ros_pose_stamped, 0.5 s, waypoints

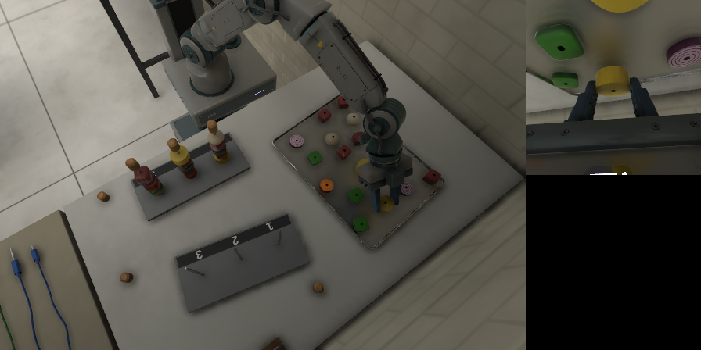R 770 150 40, 59 -10 -80, 16 99 0, 41. Base. Camera 804 -213 712, -35 20 -92, 51 86 -1
pose: {position: {x: 0.7699, y: 0.1505, z: 0.0396}, orientation: {x: 0.077, y: 0.945, z: -0.026, w: 0.316}}
gripper: {position: 0.0408}
base: {forward: 0.0000, left: 0.0000, turn_left: 0.000}

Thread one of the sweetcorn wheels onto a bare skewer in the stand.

pose: {position: {x: 0.7597, y: 0.0750, z: 0.1296}, orientation: {x: 0.085, y: 0.944, z: -0.028, w: 0.316}}
gripper: {position: 0.0395}
base: {forward: -0.0003, left: 0.0000, turn_left: 0.000}
